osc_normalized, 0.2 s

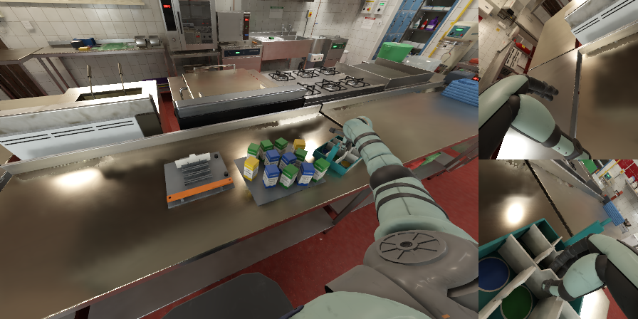R 470 -754 67, 2 -8 -100, 38 -92 8, 15, tips 13 25 104, 18 53 105, 4 54 105. L 420 503 336, 0 0 -100, -77 -64 0, 81, tips 13 10 103, 18 -89 104, 3 -90 105. Base. Head -22 41. Camera 108 -32 568, 65 -28 -71, -37 -93 3

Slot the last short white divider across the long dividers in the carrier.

[-0.002, 0.007, 0.116, 0.000, 0.000, 0.000, 0.61, 0.000, 0.000, 0.000, 0.000, 0.000, 0.000, 0.000, 0.000, 0.000, 0.000, 0.000, 0.000, 0.000, 0.000, 0.000, -1.00, 0.000, 0.000, 0.000, 0.000, 0.000, 0.000, 0.000, 0.000, 0.000, 0.000, 0.000, 0.000, 0.000, 0.000]
